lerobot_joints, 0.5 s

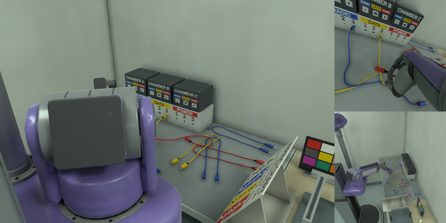R joints -52 69 21 -33 -46 90, 444 419 834, -1 29 -96, 97 -22 -8, 0, tips 18 40 104, 20 53 103, 7 32 70, -8 28 64, -17 31 56. Torso joints 714. Base. Camera -125 -338 1423, 62 63 -46, 71 -71 -2
{"j1.pos": -52.4, "j2.pos": 68.7, "j3.pos": 21.4, "j4.pos": -33.3, "j5.pos": -45.9, "j6.pos": 89.6, "grip.pos": 0, "thumb_x.pos": 17.9, "thumb_y.pos": 39.8, "thumb_z.pos": 103.8, "index_x.pos": 19.7, "index_y.pos": 52.8, "index_z.pos": 102.8, "middle_x.pos": 6.9, "middle_y.pos": 32.4, "middle_z.pos": 70.2, "ring_x.pos": -8.0, "ring_y.pos": 28.4, "ring_z.pos": 64.2, "little_x.pos": -17.2, "little_y.pos": 31.0, "little_z.pos": 56.3, "t1.pos": 713.6, "forward.pos": 0.0, "left.pos": 0.0, "turn_left.pos": 0.0}

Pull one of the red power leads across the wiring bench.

{"j1.pos": -63.8, "j2.pos": 65.0, "j3.pos": 43.6, "j4.pos": -38.2, "j5.pos": -51.7, "j6.pos": 106.0, "grip.pos": 0, "thumb_x.pos": 18.8, "thumb_y.pos": 48.1, "thumb_z.pos": 99.1, "index_x.pos": 21.5, "index_y.pos": 45.2, "index_z.pos": 97.2, "middle_x.pos": 6.8, "middle_y.pos": 32.4, "middle_z.pos": 70.6, "ring_x.pos": -8.2, "ring_y.pos": 28.5, "ring_z.pos": 63.1, "little_x.pos": -16.7, "little_y.pos": 31.0, "little_z.pos": 57.4, "t1.pos": 713.6, "forward.pos": 0.0, "left.pos": 0.1, "turn_left.pos": 0.0}
